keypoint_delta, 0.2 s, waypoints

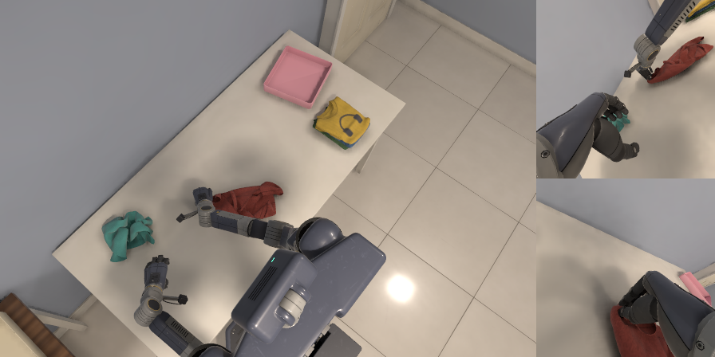R -250 1702 652, -4 99 14, -29 -14 95, 0, tips 12 37 126, 18 52 126, 4 51 125, -13 49 122, -28 50 110. L -334 1542 313, -2 98 21, 6 21 -98, 57, tips 15 -11 124, 21 -83 125, 4 -83 125, -13 -84 121, -28 -85 109. Base. Camera 1747, 2 91 41, 100 -2 0

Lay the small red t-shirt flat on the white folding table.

R499502500507503475492496524t502484499i503519500m500520501r499522500l500521500 L500500500500499504501501496t500500500i500500500m500500500r500500500 B500500500
